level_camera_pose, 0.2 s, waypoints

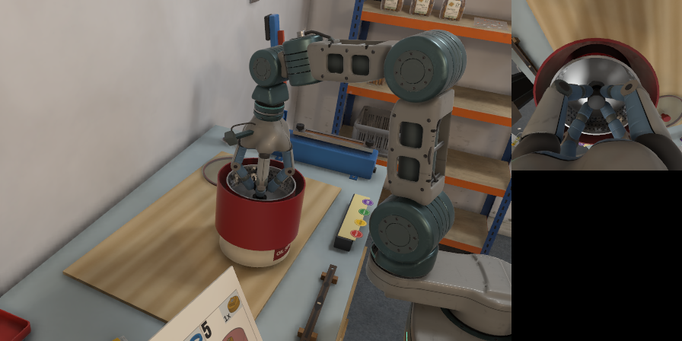R 56 519 865, 0 100 0, 4 0 100, 25, tips 0 -22 157, 22 0 157, 0 22 157, -22 0 157. Base. Camera 695, 4 49 87, 100 -9 0
R514630466500600500504500600025t500500500i500500500m500500500r500500500 B500500500

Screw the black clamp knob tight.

R514630466500600500522500598010t500515493i478500488m500478488r523500488
